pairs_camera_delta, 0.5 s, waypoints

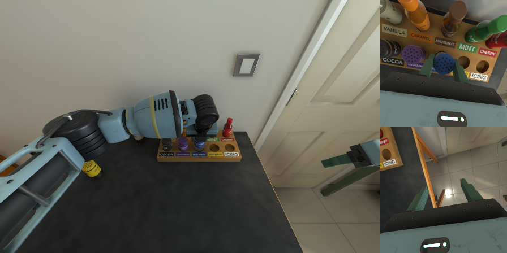R 427 103 352, -1 47 88, 100 1 1, 79. L 41 53 548, 0 47 88, 100 0 0, 43. Base. Head 0 42. Camera 1352, 0 -74 -67

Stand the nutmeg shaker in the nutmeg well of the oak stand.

R: rotation rx=+0.0 ry=+0.1 rz=+0.0 | L: position x=+0 y=+6 z=+5 grip=-4 | base forward=+0 left=+0 turn_left=+0.0
